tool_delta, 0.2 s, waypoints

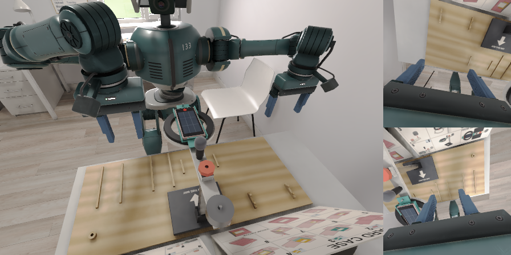R -142 278 285, 0 100 -1, -97 0 -23, 50. L 297 342 465, 0 100 0, -97 0 -23, 96. Base. Camera 659, 1 67 74, 100 -1 0

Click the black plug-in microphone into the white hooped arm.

done
